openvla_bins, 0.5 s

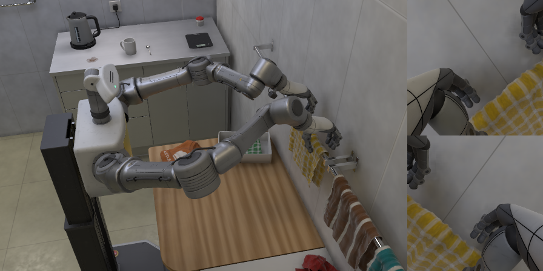R 386 33 1326, 20 74 64, 95 -32 7, 51, tips 13 17 134, 25 84 135, 7 85 135, -11 85 131. L 354 -80 1465, 20 74 64, -98 21 6, 51, tips 13 -17 134, 25 -84 136, 7 -85 135, -12 -86 132. Base. Camera 1400, -3 -77 -63

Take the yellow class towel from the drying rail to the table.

130 137 136 128 128 128 126 128 128 128 128 128 128 128 128 128 128 128 128 131 137 136 128 128 128 125 128 128 128 128 128 128 128 128 128 128 128 128 128 128 128
